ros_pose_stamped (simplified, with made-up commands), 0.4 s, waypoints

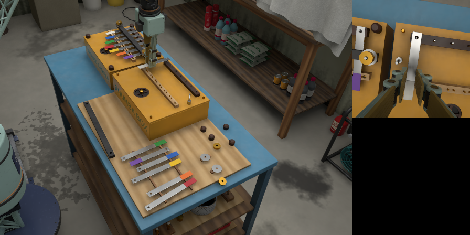R 822 -8 170, 0 0 -100, 0 -100 0, 20. Base. Camera 206 -1215 1072, 39 62 -68, 86 -51 3
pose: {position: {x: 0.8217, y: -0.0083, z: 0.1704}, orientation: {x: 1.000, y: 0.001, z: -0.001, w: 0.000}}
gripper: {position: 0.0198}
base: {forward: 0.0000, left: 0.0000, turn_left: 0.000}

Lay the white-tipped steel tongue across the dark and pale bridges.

pose: {position: {x: 0.8217, y: -0.0081, z: 0.1676}, orientation: {x: 1.000, y: 0.000, z: 0.001, w: -0.001}}
gripper: {position: 0.0102}
base: {forward: 0.0000, left: 0.0002, turn_left: 0.000}
